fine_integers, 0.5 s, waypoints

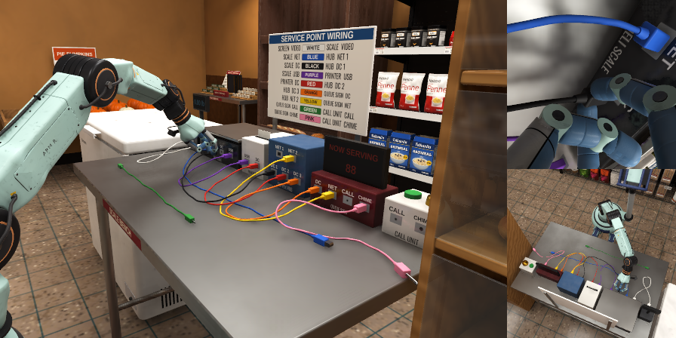R 656 357 848, 61 -4 -79, 79 -5 61, 19, tips 0 28 101, 11 2 142, -12 2 143. Base. Camera 31 -738 1153, 57 77 -28, 81 -59 1
65631,35693,84774,18865,17803,6115,1857,0,2842,10141,1137,159,14247,-1174,219,14316,0,0,0

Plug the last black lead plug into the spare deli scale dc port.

67022,35964,84638,18851,17748,6214,372,0,2841,10236,-724,-75,13192,713,-135,13281,-6,4,0
